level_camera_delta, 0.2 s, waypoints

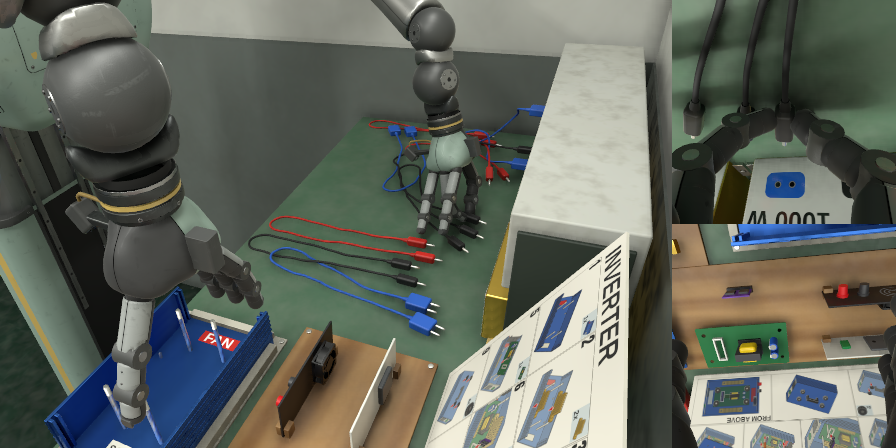R -158 352 338, 0 100 0, 42 0 91, 126, tips 0 -75 145, 23 74 147, 0 74 147, -23 74 147. L 193 542 802, 22 94 -28, 69 6 72, 7, tips 0 13 144, 23 -99 132, 0 -11 146, -23 -100 132. Base. Camera 567, -4 57 82, 100 7 0

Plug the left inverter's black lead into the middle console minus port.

R500500500500500500500 L497472501500500500493t500480490i500508506m500531482r500506505 B500500500
